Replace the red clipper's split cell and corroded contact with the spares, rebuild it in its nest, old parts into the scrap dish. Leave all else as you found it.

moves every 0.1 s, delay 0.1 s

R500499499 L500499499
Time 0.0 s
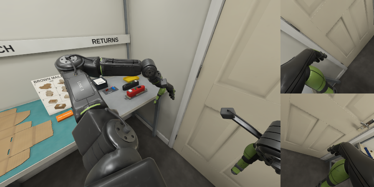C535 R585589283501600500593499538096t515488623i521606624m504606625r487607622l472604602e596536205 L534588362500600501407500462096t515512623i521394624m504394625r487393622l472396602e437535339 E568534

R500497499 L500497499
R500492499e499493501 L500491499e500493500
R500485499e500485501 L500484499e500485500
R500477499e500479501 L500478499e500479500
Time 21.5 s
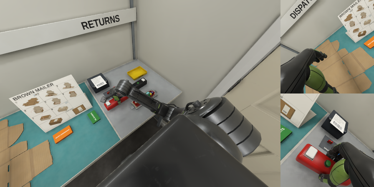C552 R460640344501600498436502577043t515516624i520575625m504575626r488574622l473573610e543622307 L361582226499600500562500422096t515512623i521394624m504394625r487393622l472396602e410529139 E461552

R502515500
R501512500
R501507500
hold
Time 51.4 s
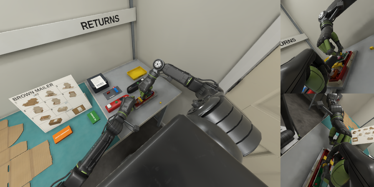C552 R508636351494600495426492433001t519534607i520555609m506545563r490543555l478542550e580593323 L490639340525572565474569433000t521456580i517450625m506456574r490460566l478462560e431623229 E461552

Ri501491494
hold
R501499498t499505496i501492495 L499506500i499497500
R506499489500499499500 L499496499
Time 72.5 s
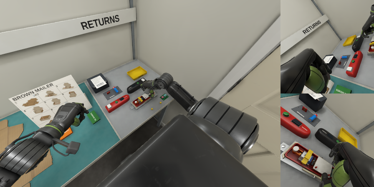C552 R511638358500600500437500578030t516516607i516579608m507543575r490540566l479539560e582614294 L436605303505588548491548413000t521456580i517453624m506456574r490460566l478462560e385593200 E461552

R500505498
R500510498
R500510499
R500507499
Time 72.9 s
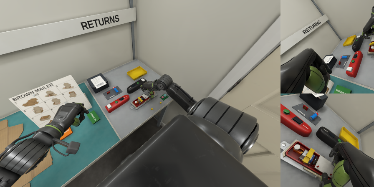C552 R511641357500600500437500578030t516516607i516579608m507543575r490540566l479539560e582614293 L436605303505588548491548413000t521456580i517453624m506456574r490460566l478462560e385593200 E461552

hold
hold
hold
Rt501505499i501495500
hold
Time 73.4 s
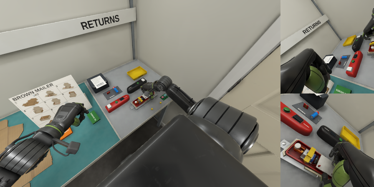C552 R511643357500600500437500578030t516516607i516579608m507543575r490540566l479539560e582615292 L436605303505588548491548413000t521456580i517453624m506456574r490460566l478462560e385593200 E461552

Ri501495500
Rt500504500i500495500
Ri500495500
Rt499498500i500495500
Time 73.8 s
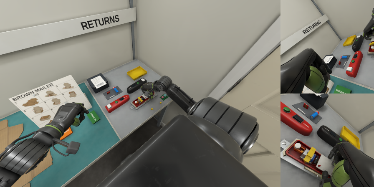C552 R511643357500600500437500578022t517520606i517572608m507543575r490540566l479539560e582615292 L436605303505588548491548413000t521456580i517453624m506456574r490460566l478462560e385593200 E461552

R500499500t499499500i500499500
R500500500500499500500t500502499i501497498m500500499r500501499l500500499
Rt501505499i501497498m500500497r500500497l500500497
hold
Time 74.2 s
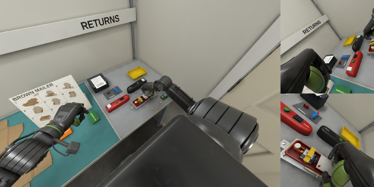C552 R511643358500600500436500577022t516520607i517570607m507543574r490540566l479539559e582615292 L436605303505588548491548413000t521456580i517453624m506456574r490460566l478462560e385593200 E461552

R500499499t500506498i500494498m500500497r500500497
Rt500506498i501493498m500500497r500500497l501501498
Rt500507498i501492498m500500497l501501498
Rm500500497r500500497l501501498
